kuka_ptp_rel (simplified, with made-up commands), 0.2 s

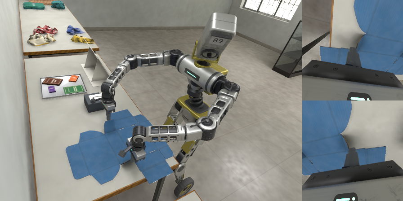R joints 77 32 -90 69 -93 75 -140, 544 -180 81, 1 12 -99, -6 -99 -12, 0. L joints 79 24 -93 59 -89 75 -149, 563 155 80, -1 -11 -99, -6 -99 11, 0. Torso joints 428. Base. Camera 922 635 892, -53 -62 -58, -82 56 14

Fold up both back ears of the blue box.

R: PTP_REL {A1 -0.50, A2 -1.15, A3 1.52, A4 -0.07, A5 1.47, A6 -1.18, A7 0.37}
L: PTP_REL {A1 -0.42, A2 -0.54, A3 1.53, A4 0.89, A5 1.64, A6 -1.38, A7 0.95}
